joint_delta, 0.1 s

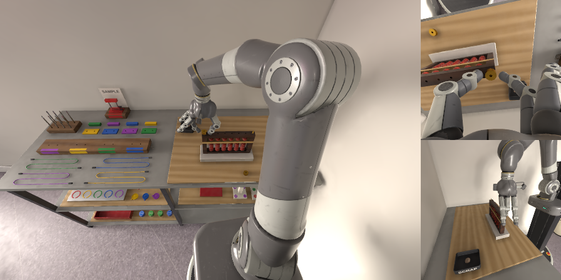R joints 19 20 35 103 -33 72 -69, 562 90 214, 0 0 -100, 35 94 0, 34, tips 0 -30 176, 30 115 165, 0 28 178, -30 124 157. Torso joints 758. Base. Camera 17 145 774, 65 -10 -76, -15 -99 0

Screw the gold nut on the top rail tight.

R532508540501482503261499t500501500i500505495m500500500r500499500 B500500500
